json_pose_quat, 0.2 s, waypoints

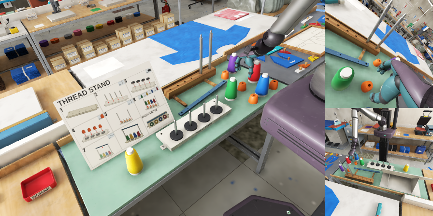R 544 -203 108, -1 1 -100, 100 -5 -1, 64, tips 15 7 124, 23 86 125, 6 86 125, -10 40 66, -21 39 60. Base. Camera -110 528 690, 71 -29 -64, -46 -88 -11
{"arm": {"position": [0.544, -0.203, 0.108], "rotation": [0.006, -0.724, -0.690, 0.000], "gripper": 0.064, "thumb": [0.015, 0.007, 0.124], "index": [0.023, 0.086, 0.125], "middle": [0.006, 0.086, 0.125], "ring": [-0.010, 0.040, 0.066], "little": [-0.021, 0.039, 0.060]}, "base": [0.000, 0.000, 0.000]}

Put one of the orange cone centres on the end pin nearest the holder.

{"arm": {"position": [0.545, -0.208, 0.073], "rotation": [0.002, -0.728, -0.686, -0.001], "middle": [0.006, 0.087, 0.125], "little": [-0.021, 0.039, 0.059]}}
